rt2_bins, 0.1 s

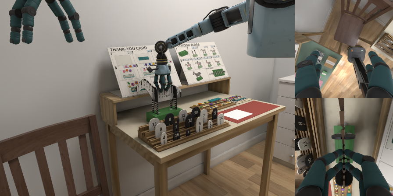R 535 -363 177, -2 2 -100, 87 -49 -3, 0, tips 19 -8 131, 19 8 130, -19 8 130, -19 -8 130. L 497 319 447, 0 0 -100, 0 -100 0, 112, tips 19 66 131, 19 -66 131, -19 -66 131, -19 66 131. Base. Camera 107 634 427, 45 -85 -26, -89 -45 -4

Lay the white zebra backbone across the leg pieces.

0 128 128 128 128 128 128 255 128 123 129 128 132 130 128 132 130 128 123 130 128 128 128 128 128 128 0 128 128 128 128 128 128 128 128 128 128 128 128 128 128 128
